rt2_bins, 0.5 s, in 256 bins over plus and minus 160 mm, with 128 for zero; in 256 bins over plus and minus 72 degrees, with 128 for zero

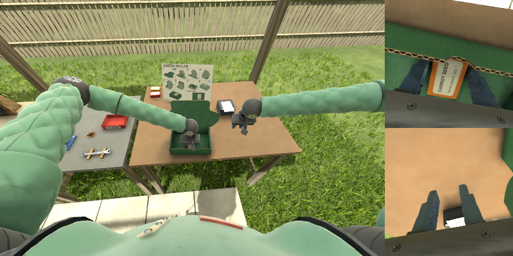R 636 -262 172, 31 0 -95, 0 100 0, 30. L 583 11 20, 0 0 -100, 1 100 0, 54. Base. Head 0 50. Camera 141 -3 756, 64 0 -77, 0 -100 0

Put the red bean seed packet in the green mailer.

0 128 128 128 128 128 128 186 128 128 152 128 128 128 127 128 128 128 128 128
